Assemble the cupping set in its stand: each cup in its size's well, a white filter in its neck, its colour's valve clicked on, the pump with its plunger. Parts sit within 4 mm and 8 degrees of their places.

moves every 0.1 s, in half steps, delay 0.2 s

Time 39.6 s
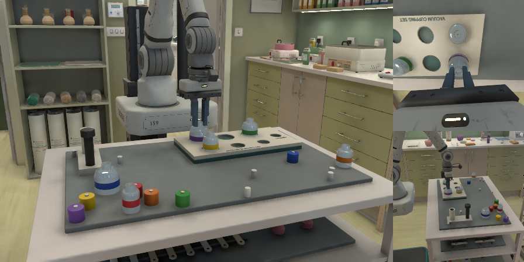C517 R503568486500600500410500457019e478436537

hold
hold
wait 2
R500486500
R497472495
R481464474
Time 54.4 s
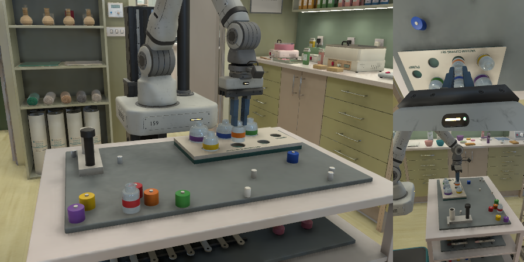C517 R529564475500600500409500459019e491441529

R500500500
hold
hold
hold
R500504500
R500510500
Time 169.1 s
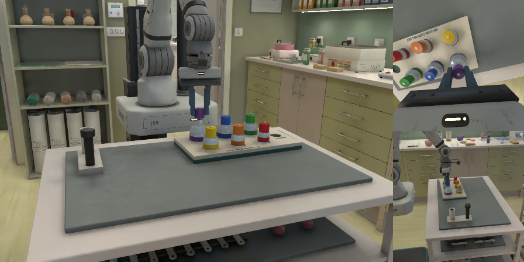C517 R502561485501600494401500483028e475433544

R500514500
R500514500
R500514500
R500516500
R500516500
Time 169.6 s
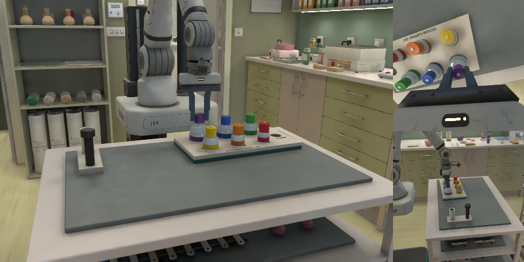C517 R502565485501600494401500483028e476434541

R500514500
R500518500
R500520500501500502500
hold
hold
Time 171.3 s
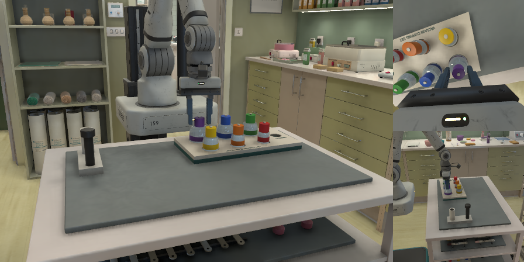C517 R503567486501600494401500483042e477434540

R489448498503500501500
R476436492503502501503
R446442480503502501500
R419460471
R402482466503500501500
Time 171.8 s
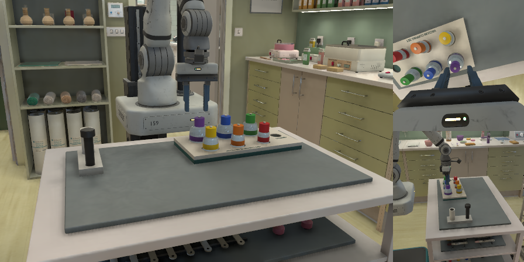C517 R497554484501600495401500484045e471432549

R397496462503502501500
R396502461
R394506462
R393508465501500502500
R395508463502502503500
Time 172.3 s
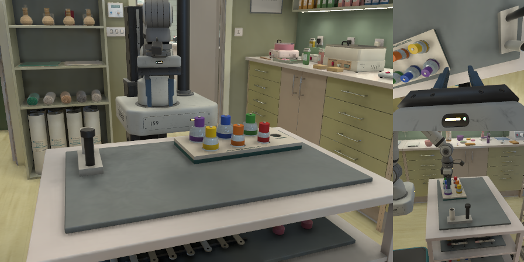C517 R470552474501600497401501485045e465432546

R394508462
R394508462501500502500
R395516463503500501500
R402528466
R422542472501502502500
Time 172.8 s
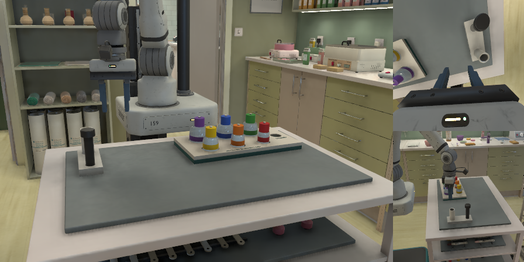C517 R442554464501600498401501486045e456436534

R446548480501502502500
R472542490
R490532495501500502500
R497518499
R500510500
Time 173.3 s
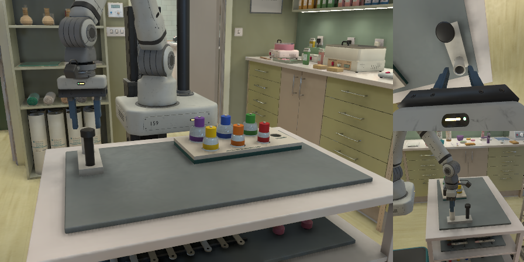C517 R429564459500600500401500487045e449441523

hold
hold
hold
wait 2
R498504501
R498508501
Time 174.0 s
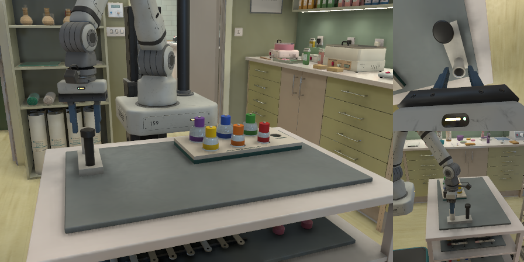C517 R429565459500600500401500487045e449441522

R498510501
R498508501500500500481
R498506501
R500504500
hold
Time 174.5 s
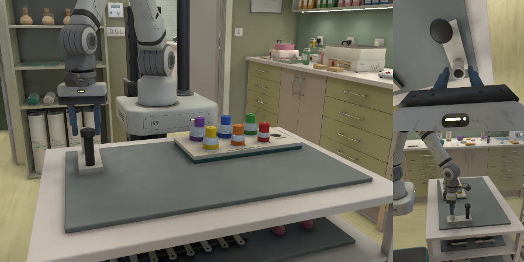C517 R429567460500600500401500487038e449442521

hold
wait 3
R500488500
R500474500
R500466500
R503462501
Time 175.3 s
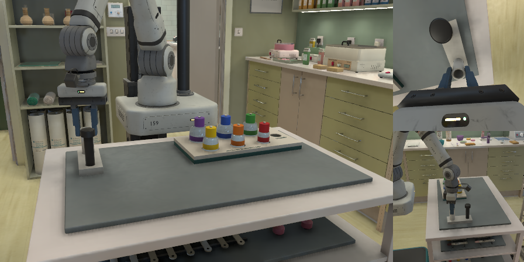C517 R429566460500600500401500486030e449441523

R514446503
R530428509
R557426518
R582438523
R597458528
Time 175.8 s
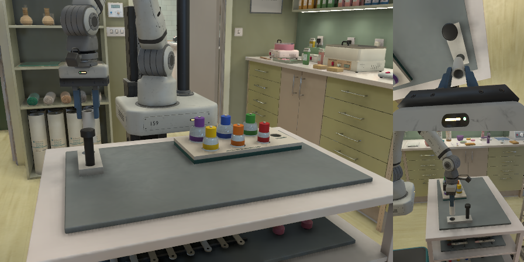C517 R434552461500600500401500487030e455436534

R605472532
R607484533
R609490532
R611496530
R609498532500500500500
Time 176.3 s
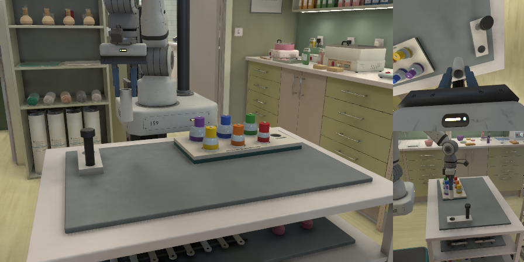C517 R460543469500600500401500487030e463432546

R609500532
R611498530
R611498530
R609500532
R609500532
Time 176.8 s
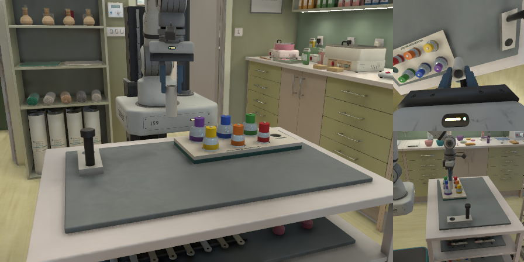C517 R489542477499600500401499487030e469431551

R611500530
R611500530
R611500530
R611500530
R611504530
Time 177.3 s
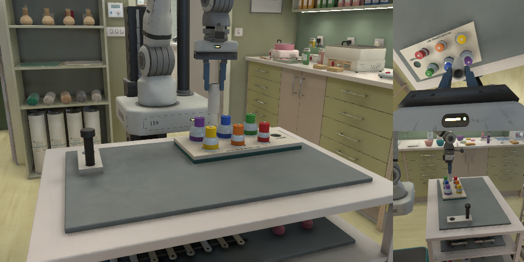C517 R518542486499600500401499487030e476432550

R611510530
R611518530
R607534528
R596548526
R572558520
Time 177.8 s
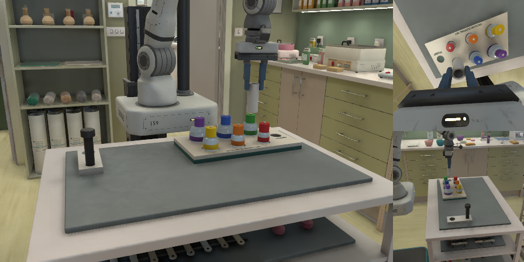C517 R547544494500600500401500486030e490436545

R546562513
R523552506
R509536503
R503520501
hold
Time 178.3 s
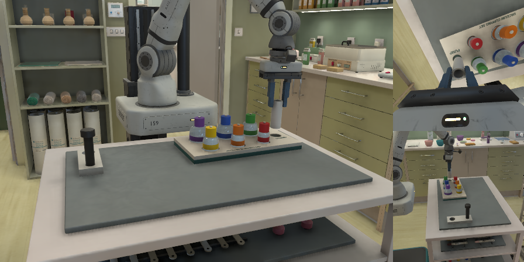C517 R561558498500600500401500487030e502442540

R500502500
R500500500
hold
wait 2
R498504501
R499510503
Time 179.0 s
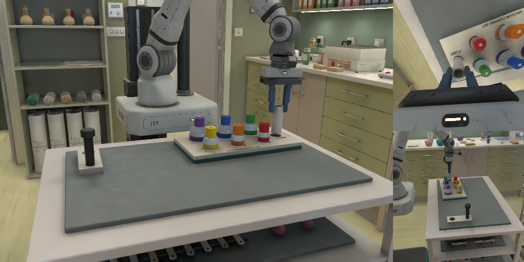C517 R561560498500600500401500487030e503442540

R501512502
R501512502
R500514500
R500514500
R500512500
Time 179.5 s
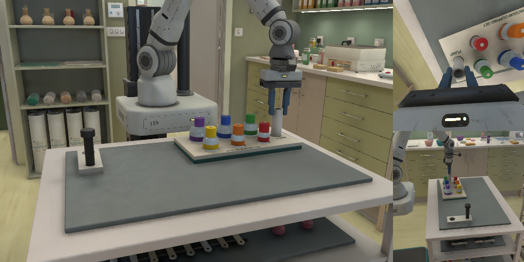C517 R561563499500600500401500487030e504443539

R500508500
R498504501
hold
hold
R500502500500500500514
R500500500
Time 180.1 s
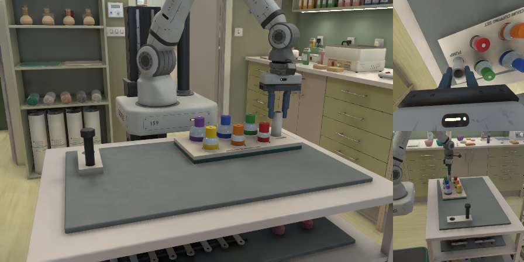C517 R561565499500600500401500487030e505444538

hold
hold
hold
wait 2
R500486500
R497470499
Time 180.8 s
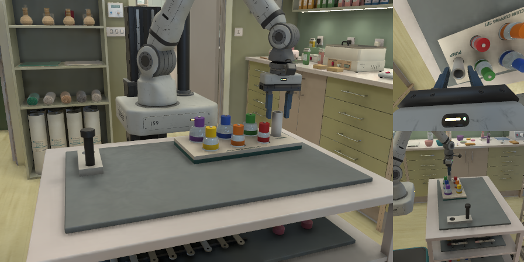C517 R561565499500600500401500487044e505444538

R490450495
R475442488501500502503
R448454475
R421474463
R404490455
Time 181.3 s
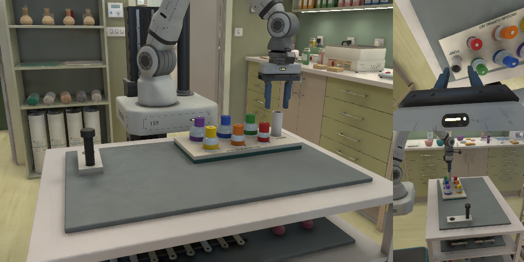C517 R557554497500600501401500487044e497439541

R400496453
R400498453
R400498453498500501500
R400498453
R400500453
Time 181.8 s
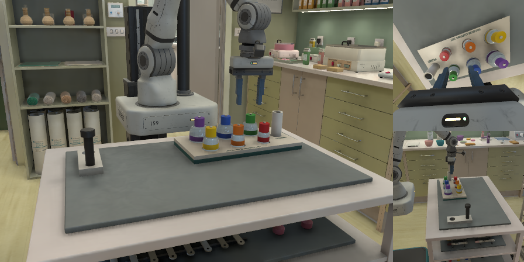C517 R532552485500600501401500487047e485436541

R400500453
R400500453
R400498453
R400500453
R400500453
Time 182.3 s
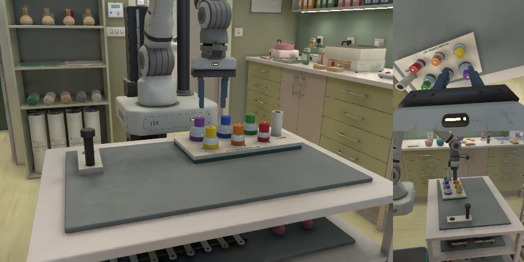C517 R506552472500600500401500487047e476435538

R401500450500500500500
R401500450
R401500450
R400500453
R400498453
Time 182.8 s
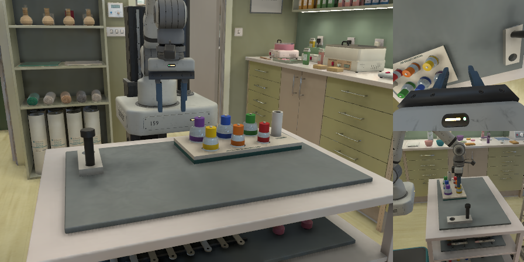C517 R479552459501600500401501487047e468437531

R401498450
R401500450
R402502452
R404504455498498501500
R421516463
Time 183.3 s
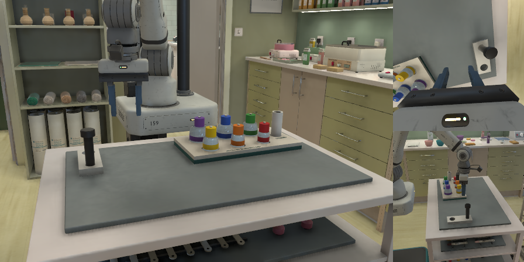C517 R452551446500600500401500487047e458441522

R444528472
R470532484
R487526494
R497516499
R500508500
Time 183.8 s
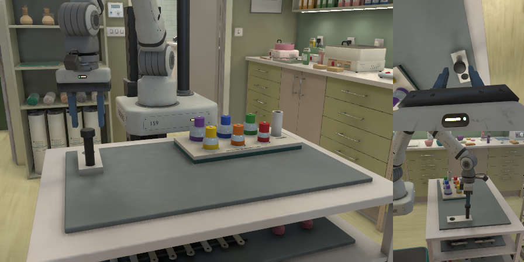C517 R437557439500600500401500486047e452446514

hold
hold
R501500502
hold
hold
hold
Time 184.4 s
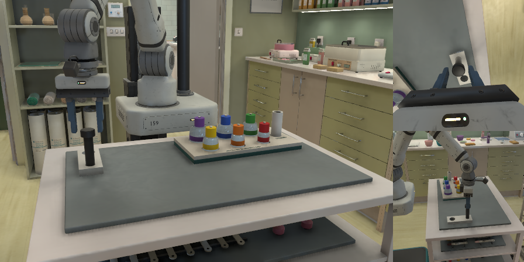C517 R437559439500600499401500486047e452446513

R500504500
R498508501
R499510503
R501508502500500500476
R500506500
hold
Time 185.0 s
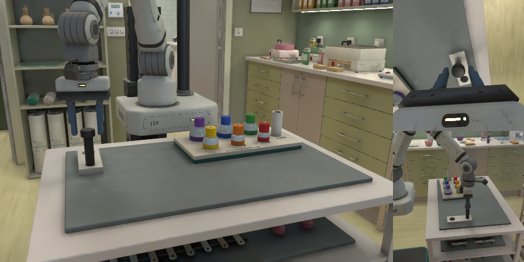C517 R437561439500600500401500486047e452447513

hold
R500500500
hold
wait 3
R500488500
R500474500
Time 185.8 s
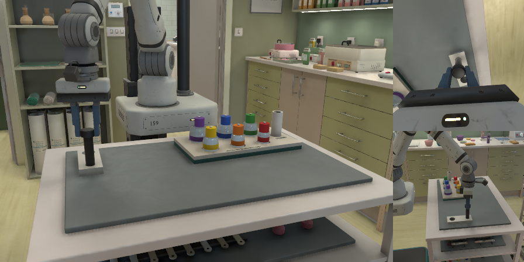C517 R437561439500600500401500486031e452447512

R500466500
R504462502
R524452511
R546442523
R573446536
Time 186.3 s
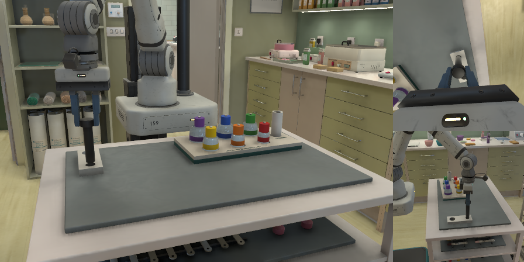C517 R438552440500600499401500486031e454444517

R589456542
R597470546
R601476549502500499500
R601482549
R603486548
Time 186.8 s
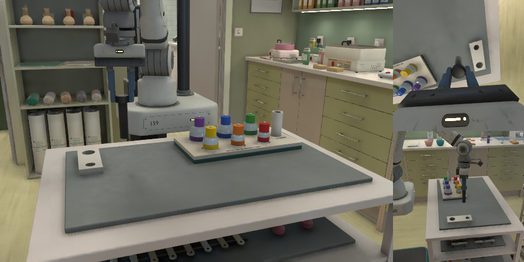C517 R461542451499600499401499486031e463436532

R604488549
R604488549
R603488548
R603488548
R603488548
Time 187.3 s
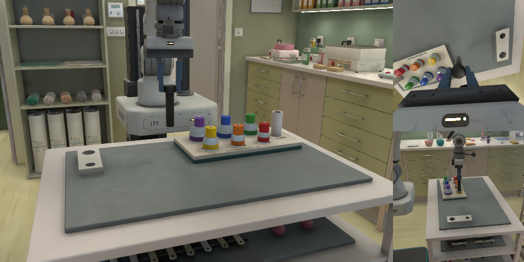C517 R489538464500600500401500486031e470433542

R603488548
R603490548
R603490548
R605488548
R605488548
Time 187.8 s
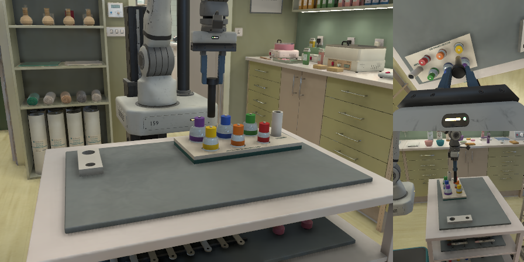C517 R516535477500600500401500486031e475432548

R604490546500500500500
R604492546
R604492546
R602494546
R591498541
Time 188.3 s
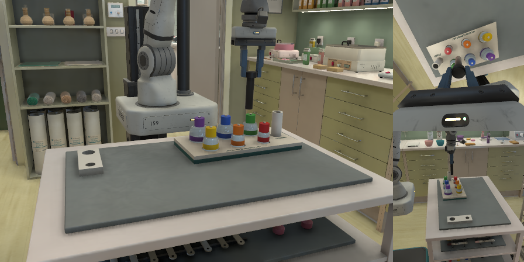C517 R543532490499600500401499486031e483434548

R575502535
R553506523
R532508513
R516508506
hold
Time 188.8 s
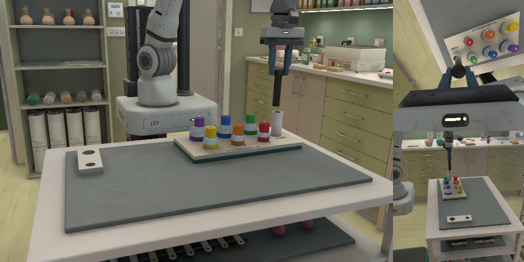C517 R560533498500600500401500485031e492436547

hold
hold
R500500500
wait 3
R499508503
R499518506
R499520506
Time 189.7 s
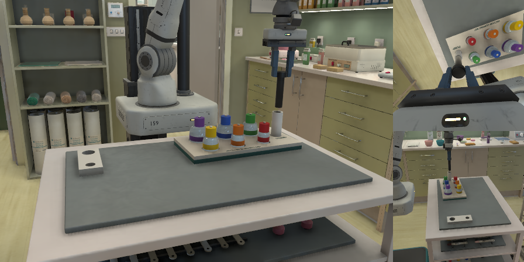C517 R561534498500600500401500486031e493436547

R499516503
R500514500
R500518500
R500526500
R500534500
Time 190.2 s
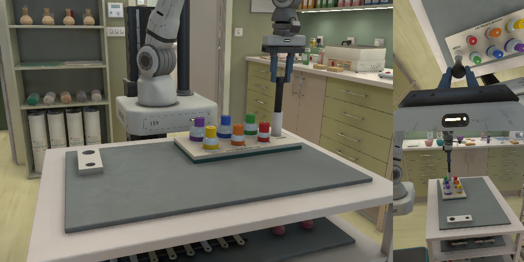C517 R561539499500600500401500486031e494437546

R500546500
R498554501
R498558501
R498556501
R500548500
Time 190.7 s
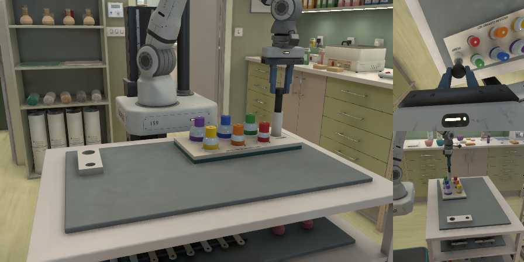C517 R561549499500600500401500486031e499439543

R500536500
R498524501
R498520501
hold
hold
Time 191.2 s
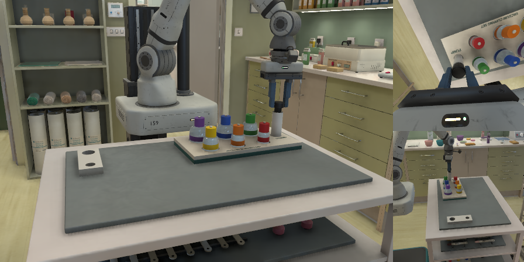C517 R561556499500600500401500486031e501441541

R500510500
R498502501500500500515
R498500501
hold
hold
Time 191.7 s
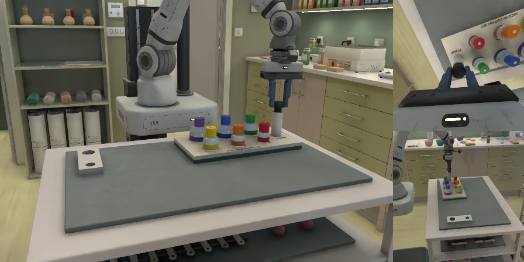C517 R561556499500600500401500486031e501441541

hold
hold
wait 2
R500488500
R498474501
R493454507
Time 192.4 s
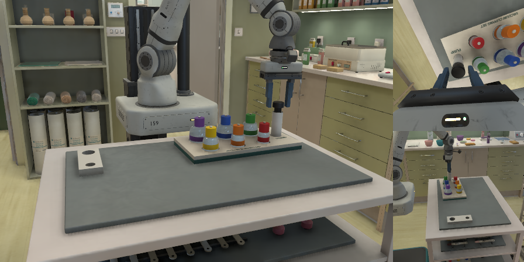C517 R561556499500600500401500486046e501441542

R481442515
R458440530
R436448544
R427458553
R427468553
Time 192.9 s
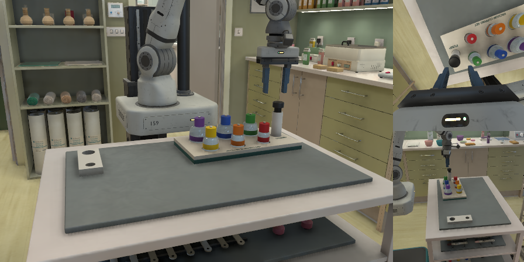C517 R555543503500600500401500486046e488434550

R437480543
R451492534
R469502522
R483508514
R492508505
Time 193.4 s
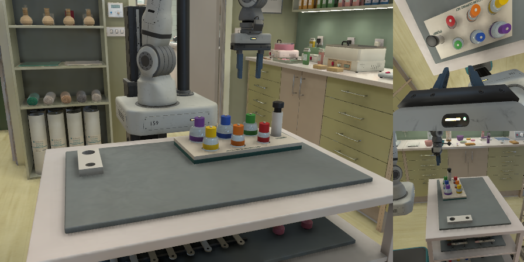C517 R538538515501600500401501486046e473430561

hold
R500502500
hold
hold
hold
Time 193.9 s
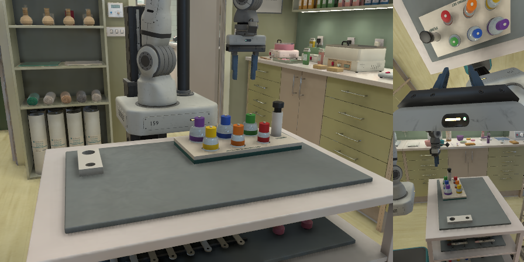C517 R537539516500600500401500486046e473430561

hold
hold
hold
hold
hold
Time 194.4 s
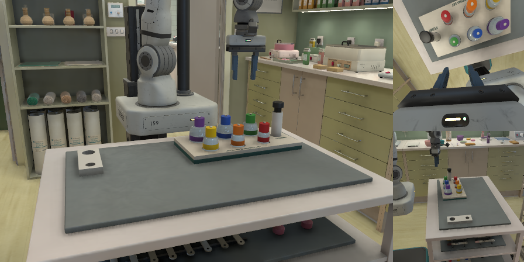C517 R537539516500600500401500486046e473430561

done
